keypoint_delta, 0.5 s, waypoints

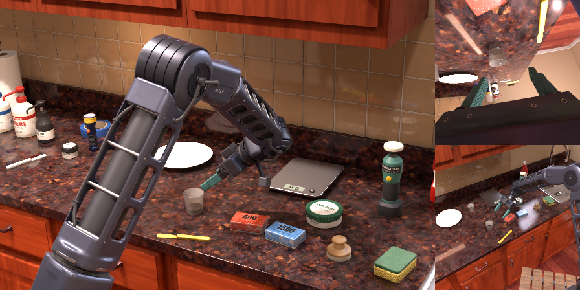R -49 818 1643, -68 66 32, -43 -1 -90, 83. Camera 947, -2 40 92, 100 5 0

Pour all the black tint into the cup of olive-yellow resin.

R480554528502477520485479529
